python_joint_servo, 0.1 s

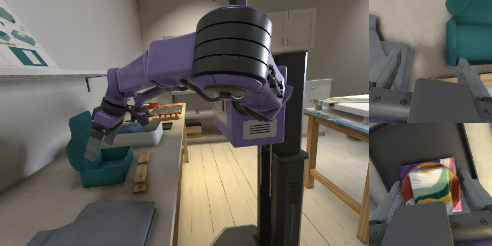R joints 107 55 39 47 -38 -61 14, 615 -613 23, 32 -8 -94, -27 -96 -1, 94. L joints 128 57 61 119 -74 -73 76, 535 188 176, 50 -12 -86, -15 -99 5, 94. Torso joints 665. Base. Camera 294 727 363, -3 -97 -25, -99 5 -9
right.servo_j([1.872, 0.960, 0.674, 0.824, -0.668, -1.066, 0.239])
right.gripper.move(0.094)
left.servo_j([2.232, 0.990, 1.067, 2.079, -1.288, -1.279, 1.326])
left.gripper.move(0.094)
torso.move(0.665)
base.move(0.000, 0.000, 0.000)

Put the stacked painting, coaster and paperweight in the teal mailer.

right.gripper.move(0.084)
